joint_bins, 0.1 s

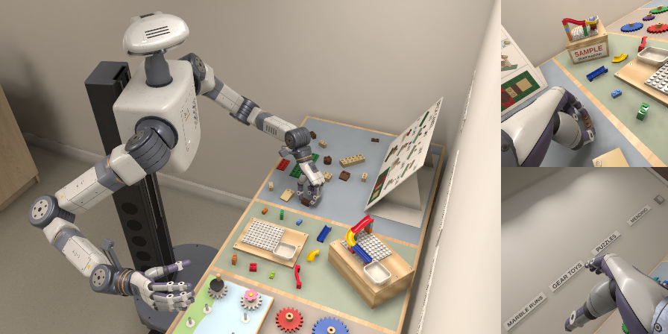R joints -61 17 65 123 7 25 130, 253 -555 328, 93 35 9, 30 -87 39, 96, tips 15 -12 123, 21 106 124, 4 106 125, -13 107 122, -28 104 102. L joints 29 30 -46 102 49 -61 19, 501 37 22, -18 -27 -94, -84 54 0, 15, tips 15 -25 124, 16 -67 125, 7 -44 73, -10 -40 64, -21 -39 58. Torso joints 673. Base. Camera 529 -1186 1206, -14 75 -64, 99 15 -4

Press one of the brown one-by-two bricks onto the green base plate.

128 128 128 128 128 128 128 255 128 128 128 128 128 128 128 128 128 128 128 128 128 128 128 131 130 130 132 130 123 130 0 128 128 128 128 128 128 128 128 127 128 128 127 129 128 127 128 128 128 128
